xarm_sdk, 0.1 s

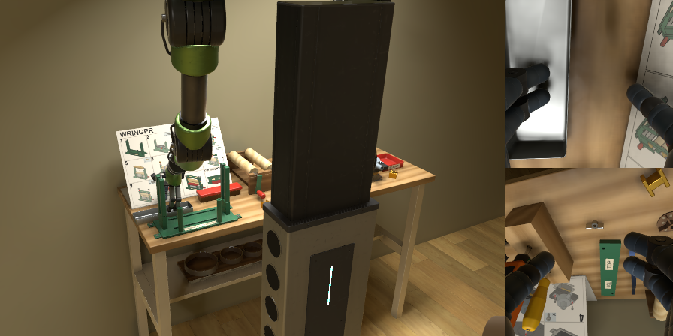R 422 -400 181, 31 -16 -94, 15 98 -12, 60, tips 0 -39 145, 12 38 146, -12 38 146. L 621 154 26, 10 17 -98, 100 0 10, 67, tips 0 42 145, 12 -41 146, -12 -42 145. Base. Camera -883 571 840, 82 -42 -40, -45 -89 1
right.set_servo_cartesian([421.8, -400.0, 181.5, -172.9, 18.9, 173.8])
right.set_gripper_position(404)
right.move_thumb(0.0, -39.0, 144.9)
right.move_index(11.5, 38.0, 146.4)
right.move_middle(-11.5, 38.0, 146.4)
left.set_servo_cartesian([620.9, 153.7, 26.0, 174.2, -9.7, 91.1])
left.set_gripper_position(450)
left.move_thumb(0.0, 42.4, 145.3)
left.move_index(11.5, -41.2, 146.4)
left.move_middle(-11.5, -41.7, 145.5)
base.move(0.0, 0.0, 0.0)

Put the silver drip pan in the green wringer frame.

right.set_servo_cartesian([423.0, -399.8, 181.3, -172.9, 18.9, 173.8])
right.set_gripper_position(405)
right.move_thumb(0.0, -39.2, 145.0)
right.move_index(11.5, 38.5, 146.4)
right.move_middle(-11.5, 38.5, 146.4)
left.set_servo_cartesian([620.1, 154.1, 25.7, 173.9, -9.8, 91.3])
left.move_thumb(0.0, 42.8, 145.1)
left.move_index(11.5, -41.5, 146.5)
left.move_middle(-11.5, -41.5, 146.5)
base.move(0.0, -0.1, 0.0)
